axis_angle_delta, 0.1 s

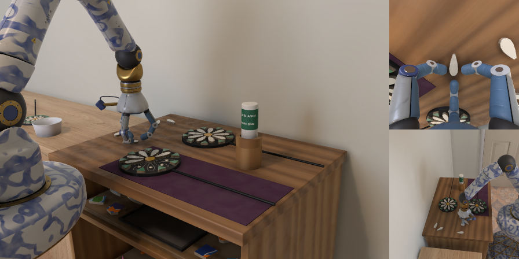R 472 90 9, -1 0 -100, 94 35 -1, 31, tips 0 -23 133, 20 12 133, -20 12 133. Base. Camera -233 -760 391, 72 62 -31, 65 -76 -3

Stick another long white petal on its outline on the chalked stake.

position: -0.2 -0.1 -0.7; rotation: 0.05 -0.27 -0.96 1.4; gripper: 2.4; thumb: 0.0 0.4 0.0; index: -0.3 -0.2 0.0; middle: 0.3 -0.2 0.0
base: 0.0 0.0 0.0
